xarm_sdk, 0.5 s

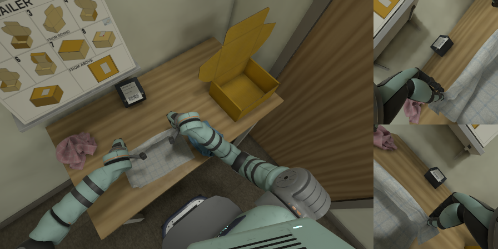R 499 -162 124, 0 0 -100, 100 -6 0, 0, tips 12 31 106, 15 41 105, 4 41 106. L 522 66 125, 0 0 -100, -99 15 0, 0, tips 12 -33 105, 20 -42 106, 2 -42 106. Base. Camera 196 24 897, 32 -28 -91, -60 -80 3
right.set_servo_cartesian([499.0, -161.9, 124.1, 179.9, 0.1, 86.4])
right.set_gripper_position(0)
right.move_thumb(11.7, 31.0, 105.5)
right.move_index(14.6, 41.2, 104.8)
right.move_middle(4.1, 40.7, 105.6)
left.set_servo_cartesian([521.8, 66.4, 124.7, 179.7, 0.2, -98.7])
left.set_gripper_position(0)
left.move_thumb(11.9, -33.2, 105.4)
left.move_index(20.3, -42.5, 105.6)
left.move_middle(2.2, -41.7, 106.0)
base.move(0.0, 0.0, 0.0)

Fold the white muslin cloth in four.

right.set_servo_cartesian([539.9, -163.1, 115.5, 179.7, 0.1, 86.4])
right.set_gripper_position(2)
right.move_thumb(14.4, 49.2, 98.9)
right.move_index(16.0, 30.4, 99.9)
right.move_middle(4.2, 35.8, 103.6)
left.set_servo_cartesian([562.7, 65.4, 116.3, 179.9, 0.2, -98.8])
left.move_thumb(14.0, -49.6, 99.2)
left.move_index(17.1, -32.7, 101.3)
left.move_middle(3.6, -34.9, 102.4)
base.move(0.0, 0.1, 0.0)
